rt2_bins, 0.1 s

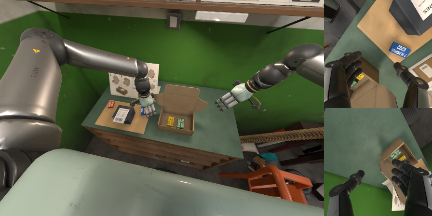R 558 -248 1058, 10 32 -94, -73 66 15, 65, tips 0 -42 145, 23 41 147, 0 41 147, -23 41 147. L 510 191 930, -2 -1 -100, 76 64 -3, 76, tips 0 47 145, 23 -46 147, 0 -46 147, -23 -46 147. Base. Head 11 54. Camera 127 14 1530, 57 12 -81, 20 -98 0

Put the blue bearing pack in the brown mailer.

0 128 128 128 128 128 128 123 128 128 128 128 128 128 128 128 128 128 128 128 137 138 127 129 128 114 92 128 127 128 128 129 128 128 129 128 128 129 128 128 128 128 128 128
